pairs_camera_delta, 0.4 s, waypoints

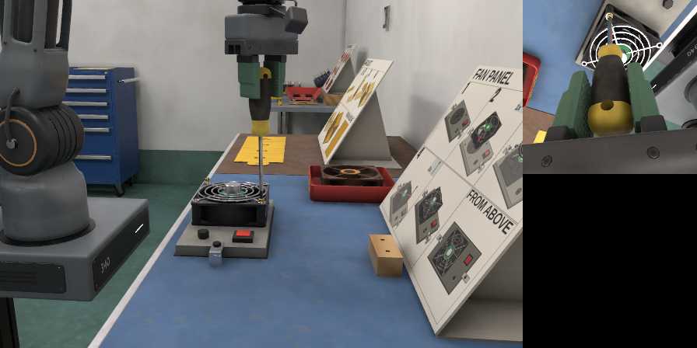R 0 -126 713, 0 97 26, -81 15 -57, 31. Base. Camera 288, 1 -97 -25

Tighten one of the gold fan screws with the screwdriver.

position x=+1 y=+4 z=+1 rotation rx=+0.0 ry=+24.0 rz=+6.6 grip=-10 | base forward=+0 left=+0 turn_left=+0.0
